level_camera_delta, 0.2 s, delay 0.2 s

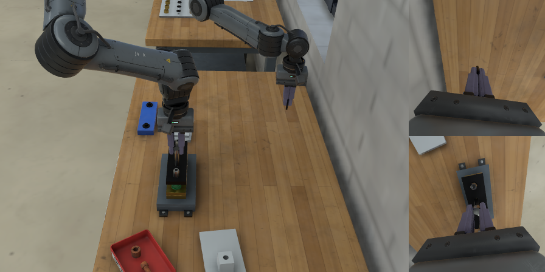R -60 801 965, 0 100 -1, -100 0 0, 17. L 295 821 1247, 0 100 0, -99 0 10, 5. Base. Camera 963, 1 62 79, 100 -2 0

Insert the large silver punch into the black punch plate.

R500510500500500500483 L500500500500500500495 B500500500
